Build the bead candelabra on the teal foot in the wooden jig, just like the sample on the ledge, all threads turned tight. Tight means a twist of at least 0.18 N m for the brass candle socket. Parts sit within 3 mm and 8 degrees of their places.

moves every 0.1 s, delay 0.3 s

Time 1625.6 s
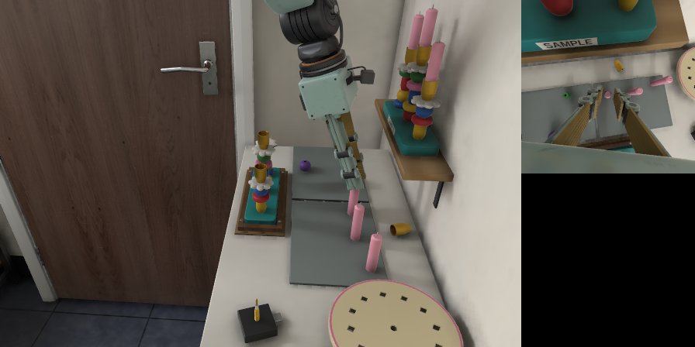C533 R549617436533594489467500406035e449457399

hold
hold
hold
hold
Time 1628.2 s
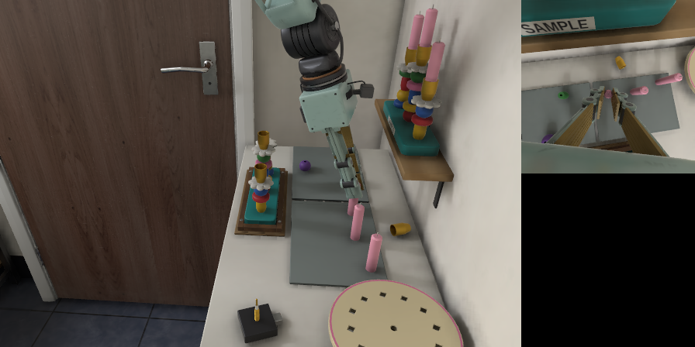C533 R550628436532594489467500406018e453464401

R500504500
R501512500
R500509500
R500506501
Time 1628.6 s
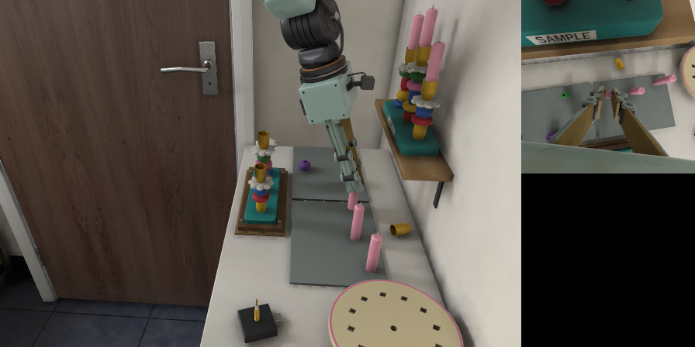C533 R549626436532594489467500406018e452462400

hold
hold
hold
R500500500500500500511
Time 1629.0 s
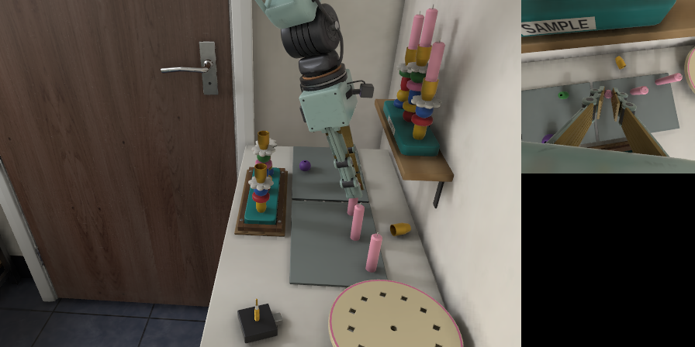C533 R549628436532594489467500406018e453464401

hold
hold
hold
hold
hold
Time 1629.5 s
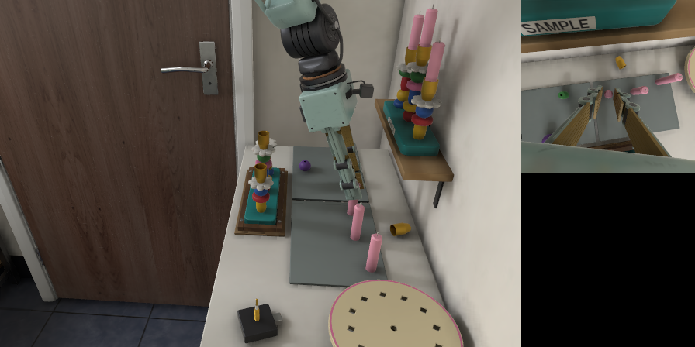C533 R549628436532594489467500406030e453464401

R500483499
R500468499500500500506
R499467500
R500481501
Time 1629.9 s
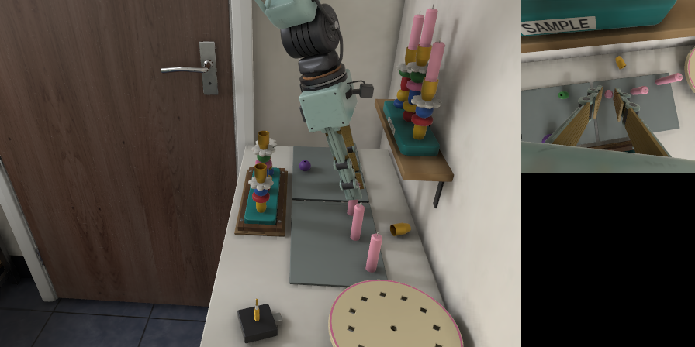C533 R550626436532594489467500406030e452462401

R500493500
hold
hold
hold
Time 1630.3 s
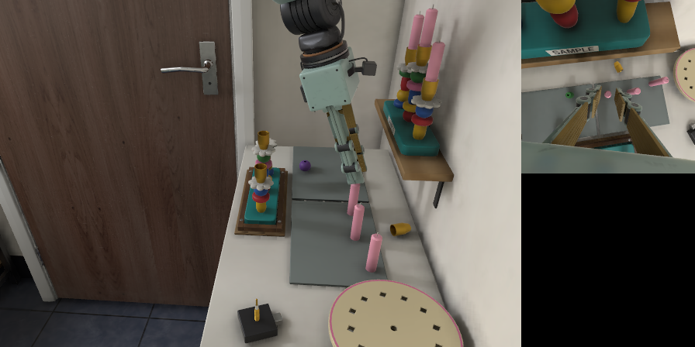C533 R549616436532594489467500406036e449456399

hold
hold
R501515500
R501530500
R501533500
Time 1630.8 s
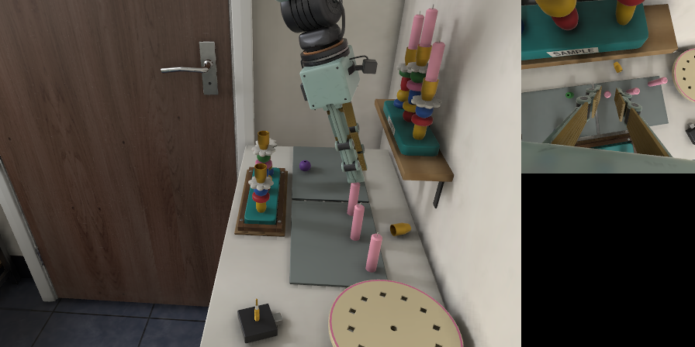C533 R549616436532594489467500406036e449456399

R499522500
R499509501
R500505500
hold
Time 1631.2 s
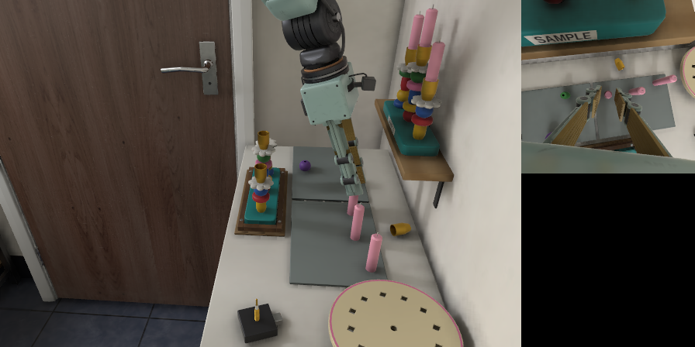C533 R550626436532594488467500406036e453463401

R500499500500500500478
R500500500
hold
hold
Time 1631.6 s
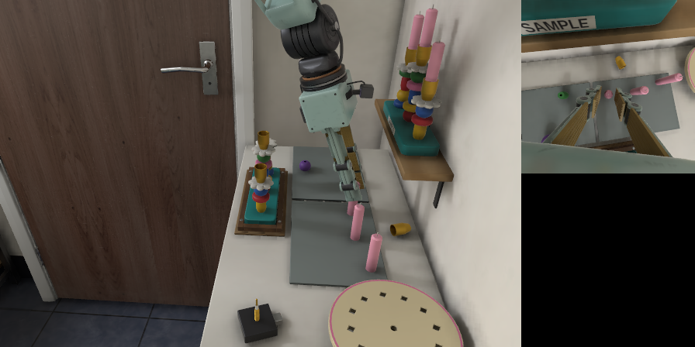C533 R550628436532594489467500406036e453464401

hold
hold
R500500500500500500493
R500500500500500500504
hold
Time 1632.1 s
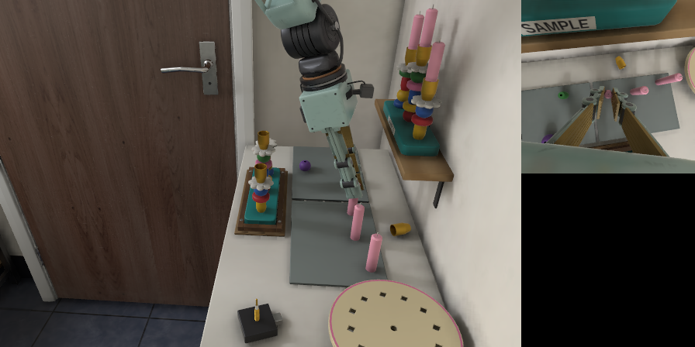C533 R550628436532594489467500406018e453464401

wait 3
R500491500
R500484500
R499490500
R500504500
R501512500
R500510500
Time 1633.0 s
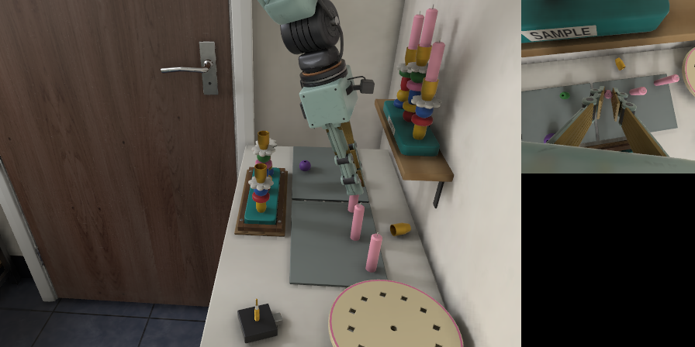C533 R549624436532594489467500406018e451461400

R500506501
R500502500
hold
hold
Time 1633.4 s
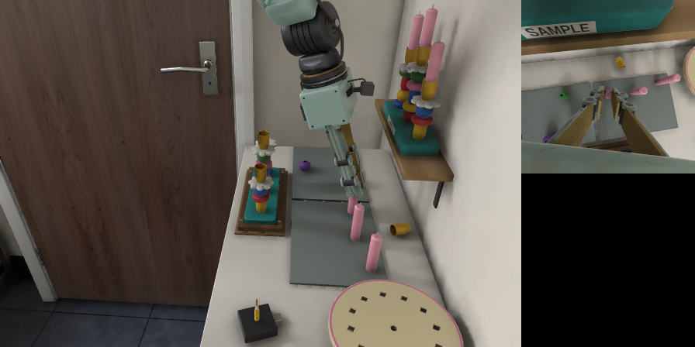C533 R550628436532594489467500406018e453464401

R500500500500500500511
R500500500
hold
hold
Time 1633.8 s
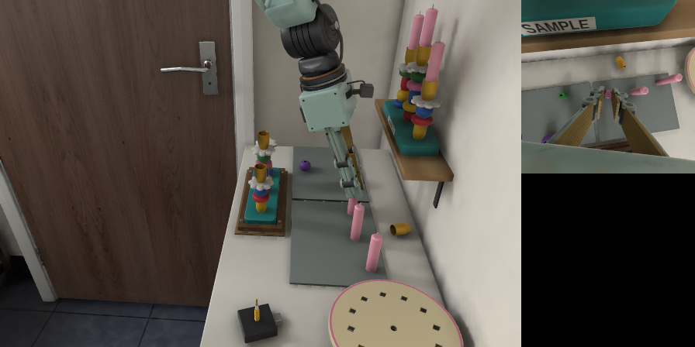C533 R550628436532594489467500406018e453464401

hold
hold
hold
hold
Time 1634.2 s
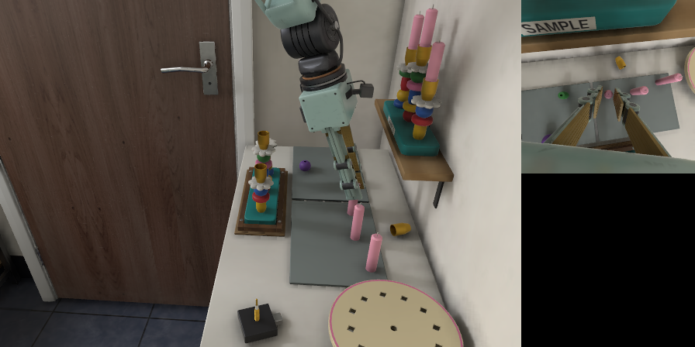C533 R550628436532594489467500406030e453464401

hold
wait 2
R500483500
R500468500500500500506
R499467500
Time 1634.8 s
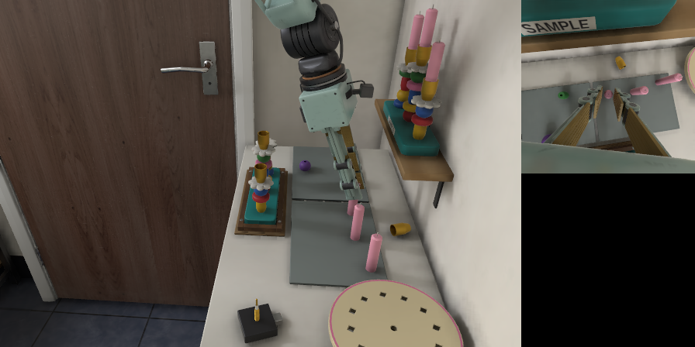C533 R550628436532594489467500406030e453464401

R500481501
R500493500
hold
hold
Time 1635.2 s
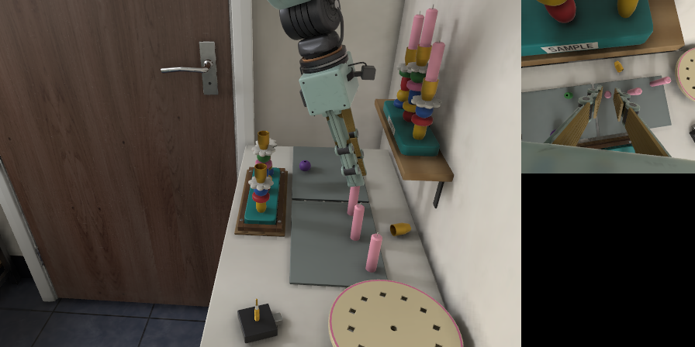C533 R549617436532594489467500406036e449457399

hold
hold
hold
R500515500
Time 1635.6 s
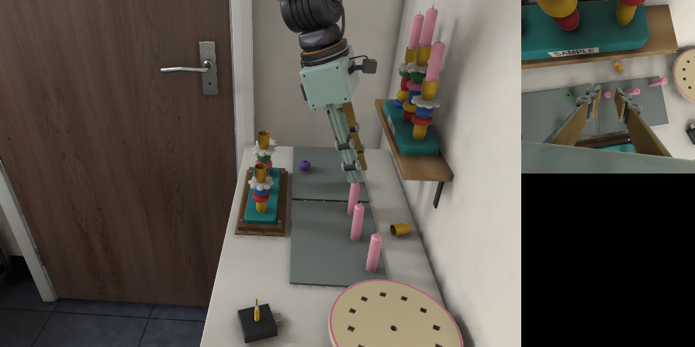C533 R549616436532594489467500406036e449456399

R500530500
R501533500
R500522500
R500509500
hold
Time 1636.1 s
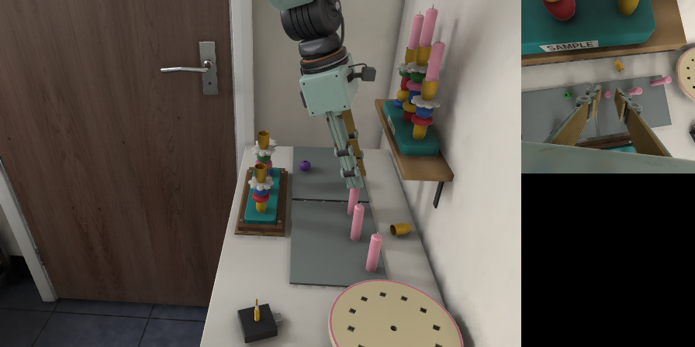C533 R549624436532594488467500406036e452462401

hold
R499500500500500500478
hold
hold
